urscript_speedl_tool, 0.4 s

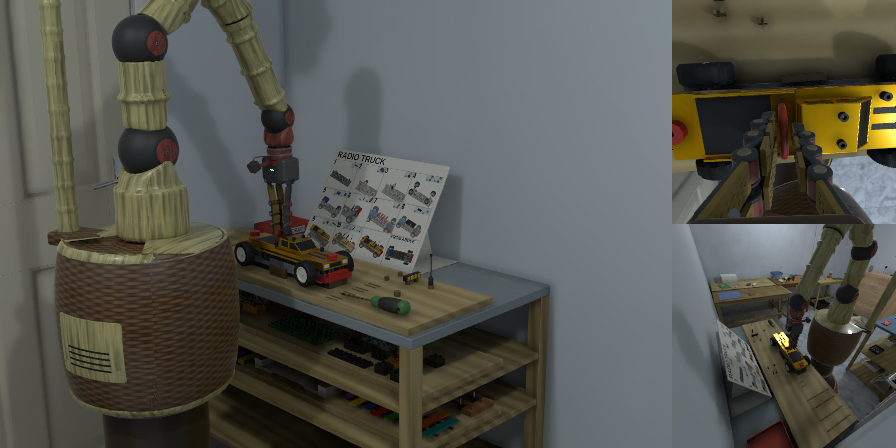R -140 569 2221, 3 100 -4, 67 -4 -74, 14. Camera 697, 0 25 97, 100 1 0

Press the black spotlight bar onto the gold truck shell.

speedl(in_tool([0.018, 0.042, -0.070, 0.00, 0.00, 0.00]), a=5)
rq_move(227)
